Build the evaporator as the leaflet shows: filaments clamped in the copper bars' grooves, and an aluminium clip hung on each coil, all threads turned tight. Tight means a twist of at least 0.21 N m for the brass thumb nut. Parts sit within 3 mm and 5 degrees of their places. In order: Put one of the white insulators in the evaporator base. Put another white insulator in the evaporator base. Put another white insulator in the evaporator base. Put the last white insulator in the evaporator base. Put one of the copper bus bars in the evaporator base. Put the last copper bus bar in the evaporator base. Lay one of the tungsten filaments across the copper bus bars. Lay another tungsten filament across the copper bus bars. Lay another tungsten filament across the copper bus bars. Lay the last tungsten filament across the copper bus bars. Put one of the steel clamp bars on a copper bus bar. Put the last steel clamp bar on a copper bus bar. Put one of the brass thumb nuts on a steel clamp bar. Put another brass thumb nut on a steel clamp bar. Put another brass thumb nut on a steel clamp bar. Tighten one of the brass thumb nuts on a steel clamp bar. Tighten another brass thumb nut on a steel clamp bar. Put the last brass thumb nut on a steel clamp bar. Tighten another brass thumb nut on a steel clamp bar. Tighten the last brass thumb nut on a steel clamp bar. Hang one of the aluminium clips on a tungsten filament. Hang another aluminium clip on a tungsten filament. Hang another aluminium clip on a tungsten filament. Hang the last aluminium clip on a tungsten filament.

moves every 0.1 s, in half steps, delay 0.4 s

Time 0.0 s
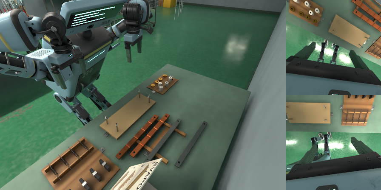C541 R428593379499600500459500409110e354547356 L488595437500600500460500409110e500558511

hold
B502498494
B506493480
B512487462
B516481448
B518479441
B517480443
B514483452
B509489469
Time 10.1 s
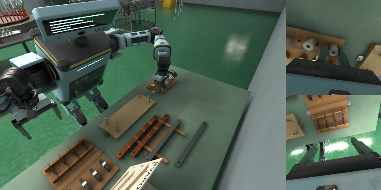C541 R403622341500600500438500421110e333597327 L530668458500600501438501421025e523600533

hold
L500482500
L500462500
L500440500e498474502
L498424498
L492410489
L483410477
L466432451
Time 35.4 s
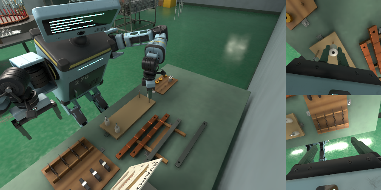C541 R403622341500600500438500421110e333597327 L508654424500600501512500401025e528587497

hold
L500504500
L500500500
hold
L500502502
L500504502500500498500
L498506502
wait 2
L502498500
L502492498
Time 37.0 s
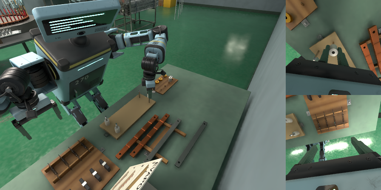C541 R403622341500600500438500421110e333597327 L508654424501600501512501401025e528587497

hold
hold
L500518500
L500536500e501510494
L500546500
L500544500
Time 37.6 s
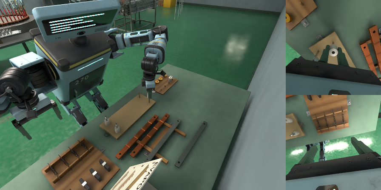C541 R403622341500600500438500421110e333597327 L508655424501600501512501401025e528587497

L500536500
L500524500500500500515
L500512500
hold
hold
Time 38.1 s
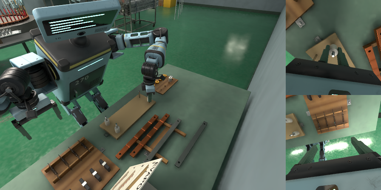C541 R403622341500600500438500421110e333598327 L508664424501600501512501401025e528591496

L500496500
L500480500
L500456502
L503428507
L511412516e493454528
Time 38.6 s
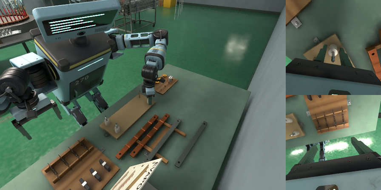C541 R403622341500600500438500421110e333598327 L508667424501600501512501401040e528592496

L531432545500496500500
L551466574500490500500
L562490590500488502500
L563498594500488502500e486514600
L563500594500488500500e480514597
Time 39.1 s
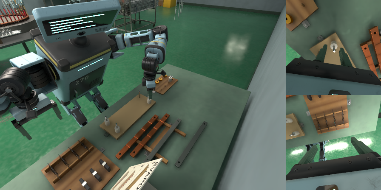C541 R403622341500600500438500421110e333598327 L509653425501600501512500401040e527585499

L562500592500488500500e475516592
L563502594502488500500
L565500594502490500500
L564500592500490500500
L562502592500488500500
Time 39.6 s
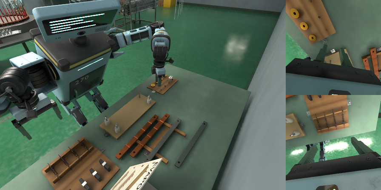C541 R403622341500600500438500421110e333597327 L525648448500600500522500402040e524587525

L560514590502488500500
L554528581502488500500
L539540556
L520544529
L508532509
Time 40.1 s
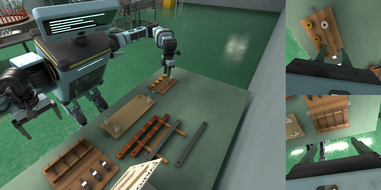C541 R403622341500600500438500421110e333597327 L543648476499600500533500406040e514595549

hold
L500502498
hold
hold
hold
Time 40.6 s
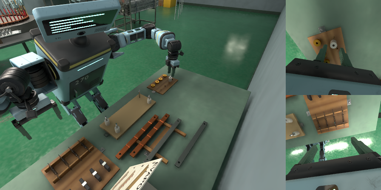C541 R403622341500600500438500421110e333597327 L550657486499600501537501407040e512598553

hold
L500516500
L500532500
L500542500
L500540500e504498499
L498534500
L500522500
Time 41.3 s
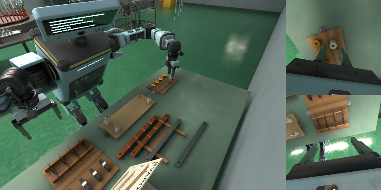C541 R403622341500600500438500421110e333597327 L550659486500600501537501407040e512598553

L500514500
L500504500
hold
L500498500500500500481
hold
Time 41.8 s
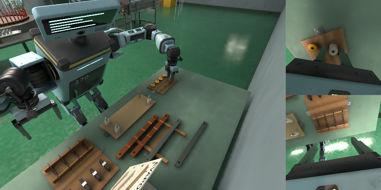C541 R403622341500600500438500421110e333597327 L550668486500600501537501407040e512599552

L500500500
hold
hold
hold
L500482500
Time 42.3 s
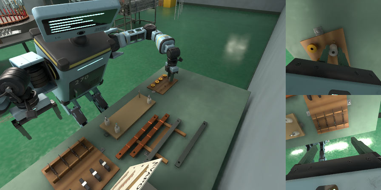C541 R403622341500600500438500421110e333597327 L550669486500600501537501407024e512599552

L500462500
L500440500
L498426500
L491410494
L481408483
L458430461
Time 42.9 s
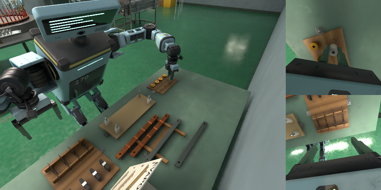C541 R403622341500600500438500421110e333597327 L550663486500600501537501407024e512599553

L434464441e516478475
L421486429e520478468
L419498428e523478461
L417502428e526480454
L419502428e528478444
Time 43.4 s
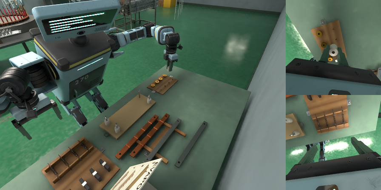C541 R403622341500600500438500421110e333597327 L541642478500600501537501407024e513594550

L419504428e528474436
L419502428e527472430
L419502428e525474420
L419502430e522476412
L425502435e516476413
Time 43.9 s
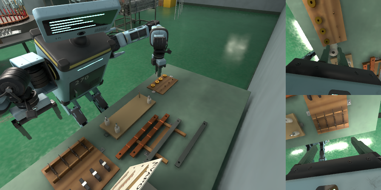C541 R403622341500600500438500421110e333597327 L522642461500600501537501407024e519589540

L432506442e511480419
L449516457e508494435
L470526473e504500456
L488520488e503504481
L497508496498500500500
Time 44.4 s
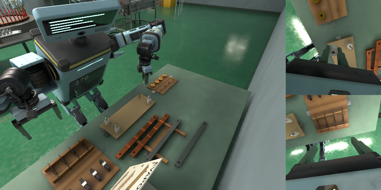C541 R403622341500600500438500421110e333597327 L499643441500600501537501407024e526581512

hold
hold
hold
hold
L500500500
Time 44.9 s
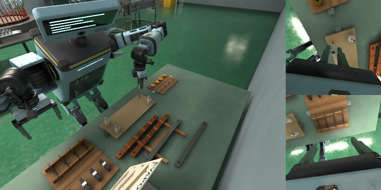C541 R403622341500600500438500421110e333597327 L495647437500600500537500407024e526581507

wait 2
L493508497
L487516496
L489522496
L493524497
L498522498
L500518500
L500512500
L500510500
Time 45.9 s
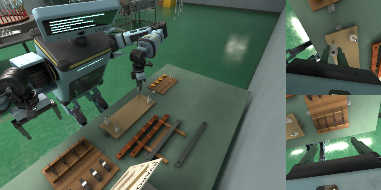C541 R403622341500600500438500421110e333597327 L493651436500600501537501407024e527583504

hold
hold
hold
R519502505500490500496 L500516500
R540506509500480500488 L500534500
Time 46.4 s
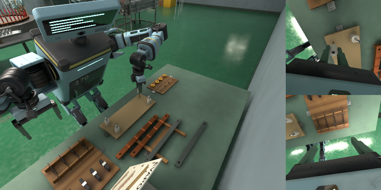C541 R403622341500600500438500421110e333597327 L493655436500600501537500407024e527585504

R568510516500468502500 L502546500
R587512520500458502491e594496472 L500546500e500518492
R598514524500452500500e599486477 L500536500
R601514526500448500491e601478485 L500524500500500500516
R603514525500448500500e600474491 L500512500
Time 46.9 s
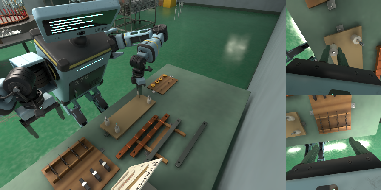C541 R408623342500600500446500416098e337598325 L493659436500600501537501407024e528587503

R603514525500448498492e600480499 L500500500
R603514525500448498500e598492504 L500484500
R602514523500450500491e602492511 L500464500
R602514523500450500500e599492518 L500442500
R603512525500448498491e598498524 L500426500
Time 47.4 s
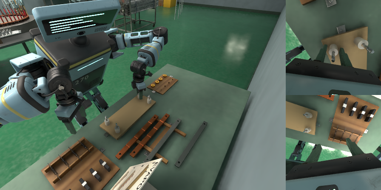C541 R438627349499600500495500400072e370593320 L493666436500600501537501407040e528590501

R603514525500448498500e597502530 L500432500
R603516525500448500490e592502535 L500450500
R600514524500446500500 L500474500
R594514523502446500494 L502490500
R581520519500454500500
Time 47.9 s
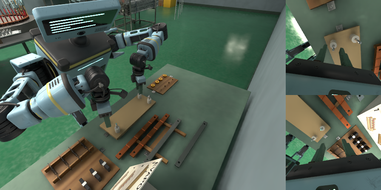C541 R465631356499600500541501409054e397592326 L493651436500600501537500407040e527583504

R568526516500464498500 L500500500
R551532511500478498500
R532534506
R515524501
R504512499
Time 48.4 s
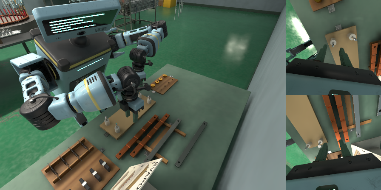C541 R487636362498600500575502434038e415593335 L493648436500600501537501407040e527581505

hold
hold
hold
hold
hold
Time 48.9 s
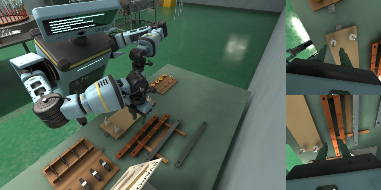C541 R493642363499600500579501439038e421596339 L493648436500600501537501407040e527581505

R500516500
R498536502
R499558504502500500500 L500500500
R499574504e497532496
R498580502
R498574502
R498562500
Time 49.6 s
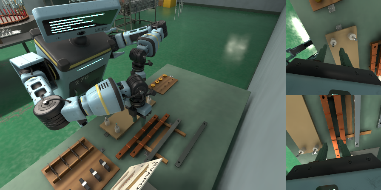C541 R493649363499600501579501438038e420600339 L493648436500600501537501407040e527581505

R500548500
R500534500
R500524502
R500512500
hold
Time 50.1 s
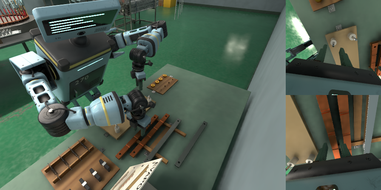C541 R492667364499600501579501438038e419609339 L493648436500600501537501407040e527581505

hold
R500500500500500500472
hold
hold
hold
hold
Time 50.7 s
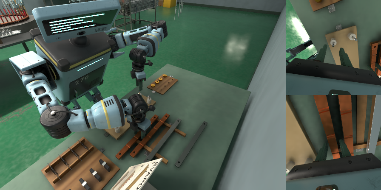C541 R492670364499600501579501438038e419611339 L493648436500600501537501407040e527581505

hold
R500484500 L506492509500510500500
R500466500 L512480520500522500500
R502442500 L520466533500534500500
R502422502e504458499 L527458544500546500500
R500410508e502452500 L532452551500554500500
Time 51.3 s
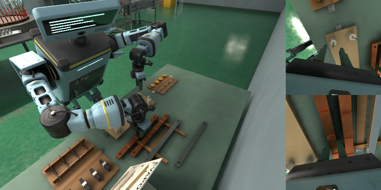C541 R492670364499600501579501438024e419611339 L493648436500600501536501407040e527581505

R497408519e502452502 L535448554500556500500
R489432549e507466507 L532448553500556500500
R482464579e517484513 L529454547500552500500
R481488593500500500500e519496517 L524464538502540500500
R479498596e524500522 L517476527502528500500
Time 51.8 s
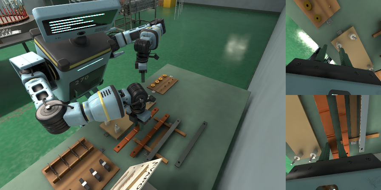C541 R492651365499600501579501438024e420601339 L501636448500600500493500400040e524581522

R480500589500500500500e525500524 L509486513500516500500
R483508581e525504524 L503496506
R488514555e517508517
R492520532e507512507
R496514513e505508505 L500498498
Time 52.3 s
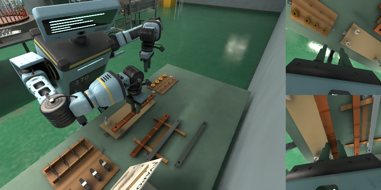C541 R487647389499600501578501438024e425599343 L506627457499600500461500408040e521582533

R499504504e500502500
Re500496500
R500496500500502500500
R500494500
hold
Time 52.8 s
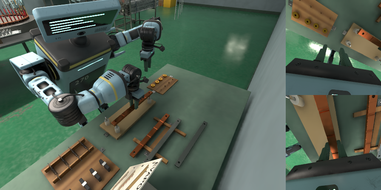C541 R485651397499600501578501438024e428602346 L506627457499600500460500408040e521582533

hold
R500498500
R500502502502498500500
R500506502
R500506500
R498506500
R500506500
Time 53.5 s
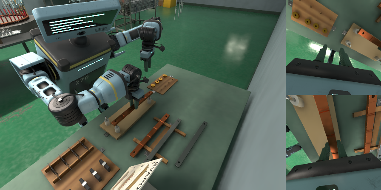C541 R485652397499600501578501437024e428602346 L506627457499600500461500408040e521582533

R500506500
R500506500
R500506502
R500506502
R500502500
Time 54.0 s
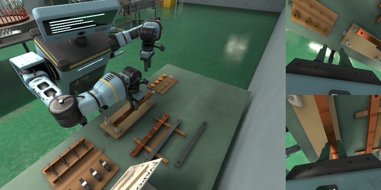C541 R485655397499600502578502438024e428604346 L506627457499600500461500408040e521582533

hold
R500498500
hold
hold
R500494500
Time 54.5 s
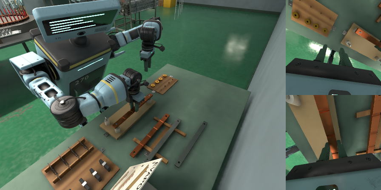C541 R485657397499600501578502438024e428605346 L506627457499600500461500408040e521582533

hold
R500494500500500500500
R500496502
R500498502
R500500500
hold
R500498500
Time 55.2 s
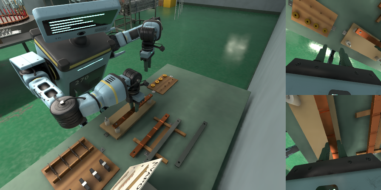C541 R485657397499600501578502438024e428605346 L506627457499600500461500408040e521582533

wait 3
R500492500500500500500
hold
R500494502
R498498502
R498500500
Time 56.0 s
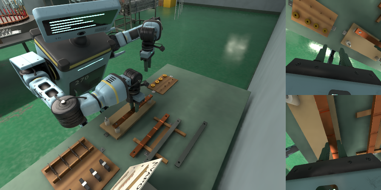C541 R485657397498600500578502438024e428605346 L506627457499600500461500408040e521582533

R500500500
hold
hold
hold
R498498500
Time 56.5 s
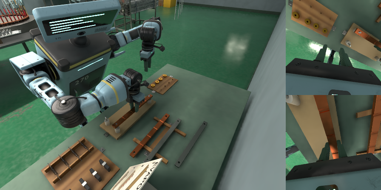C541 R485658397498600500578502438024e428605346 L506627457499600500461500408040e521582533

R498502500
R500506500
R500506500
R500506500
R500506500
R500504500
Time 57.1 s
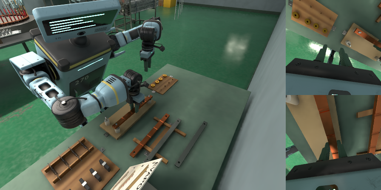C541 R485659397498600500578502438024e428606346 L506627457499600500461500408040e521582533

hold
hold
R498498500
hold
R498502500498500502514
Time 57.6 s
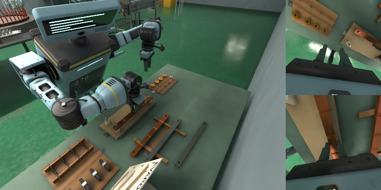C541 R485661398499600501578502438024e428608346 L506627457499600500461500408040e521582533

hold
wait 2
R500490500
R500472500e500478498
R507450493e502464500
R516430479
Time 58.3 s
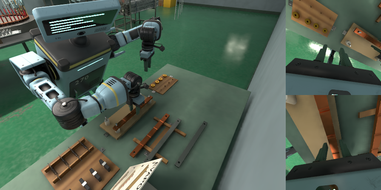C541 R485662398498600501578502438038e428608346 L506627457499600500461500408040e521582533

R529430460
R545444438500500498500
R555460424
R560464419
R558470420500498500500
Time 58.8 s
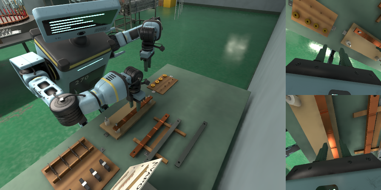C541 R487652396498600500578502438038e428601346 L506627457499600500461500408040e521582533

R558476422502498498500e521476525
R550492433
R536512452
R520522476
R508514490
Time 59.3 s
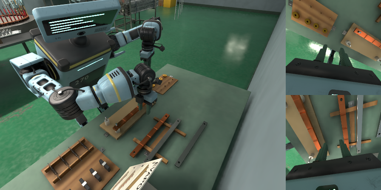C541 R503640374498600501579502438038e431594350 L506627457499600500461500408040e521582533

hold
hold
hold
hold
hold
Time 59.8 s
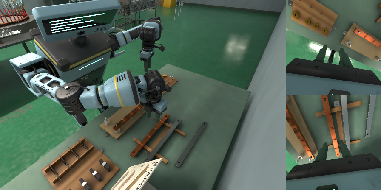C541 R509642365499600501579502439038e434595353 L506627457499600500461500408040e521582533

hold
R498518500
R498536500
R498558500
R498572500
R498580502
R500574500
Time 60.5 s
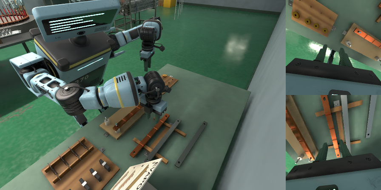C541 R509646366499600501579501439038e433597353 L506627457499600500461500408040e521582533

R500562500
R500548500e502518502
R500532500
R500524500
R500512500
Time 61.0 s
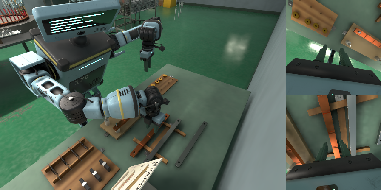C541 R509665366499600501579501439038e433608352 L506627457499600500461500408040e521582533

hold
hold
R500500500500502500472
hold
hold
